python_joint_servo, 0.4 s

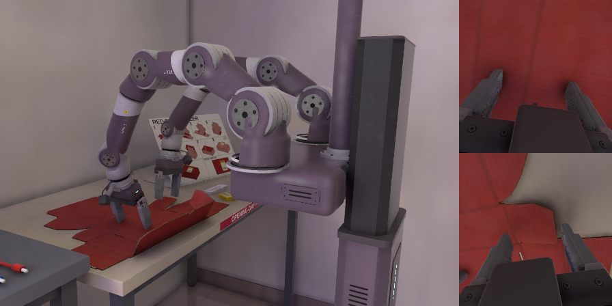R joints -5 56 20 68 12 35 -3, 546 -123 40, 3 12 -99, -4 -99 -12, 73. L joints -4 54 26 71 38 33 -119, 509 80 19, 0 -34 -94, -100 -1 0, 94. Torso joints 723. Base. Camera -293 926 435, 49 -85 -18, -87 -50 2
right.servo_j([-0.082, 0.978, 0.349, 1.181, 0.207, 0.608, -0.048])
right.gripper.move(0.073)
left.servo_j([-0.074, 0.950, 0.455, 1.242, 0.671, 0.571, -2.074])
left.gripper.move(0.094)
torso.move(0.723)
base.move(0.000, 0.000, 0.000)

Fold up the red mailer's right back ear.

right.servo_j([-0.054, 0.999, 0.365, 1.151, 0.389, 0.625, -0.222])
left.servo_j([-0.075, 0.982, 0.457, 1.219, 0.677, 0.572, -2.089])
torso.move(0.722)
